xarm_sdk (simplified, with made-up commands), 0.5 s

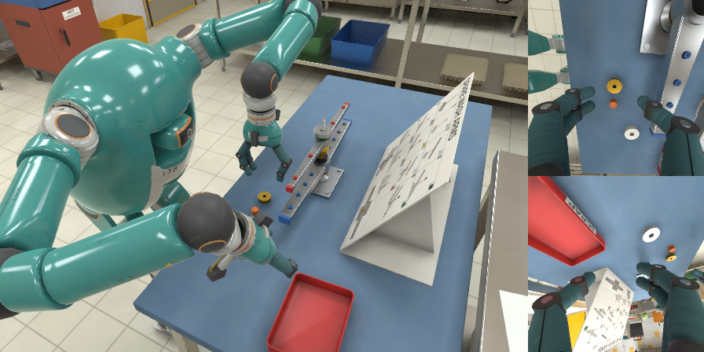R 538 -229 130, 14 55 -82, -91 39 11, 57, tips 0 -38 145, 12 36 146, -12 36 146. L 406 -4 93, 1 0 -100, 100 -2 1, 59, tips 0 39 146, 12 -37 146, -12 -37 146. Base. Camera 716 -601 663, -35 67 -66, 90 44 -4
right.set_servo_cartesian([537.6, -229.0, 129.8, 172.2, 34.1, -117.8])
right.set_gripper_position(386)
right.move_thumb(0.0, -38.0, 145.4)
right.move_index(11.5, 36.4, 146.3)
right.move_middle(-11.5, 36.4, 146.3)
left.set_servo_cartesian([406.0, -3.7, 93.4, 179.2, -0.1, 88.6])
left.set_gripper_position(400)
left.move_thumb(0.0, 39.2, 145.7)
left.move_index(11.5, -37.0, 146.3)
left.move_middle(-11.5, -37.5, 146.3)
base.move(0.0, 0.0, 0.0)

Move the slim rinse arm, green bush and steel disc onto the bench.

right.set_servo_cartesian([537.5, -229.0, 129.7, 172.2, 34.0, -117.8])
right.set_gripper_position(389)
right.move_thumb(0.0, -38.3, 145.4)
right.move_index(11.5, 36.7, 146.3)
right.move_middle(-11.5, 36.7, 146.3)
left.set_servo_cartesian([423.1, 36.7, 200.4, 179.3, -0.2, 88.6])
left.set_gripper_position(412)
left.move_thumb(0.0, 40.1, 145.6)
left.move_index(11.5, -38.1, 146.2)
left.move_middle(-11.5, -37.8, 146.2)
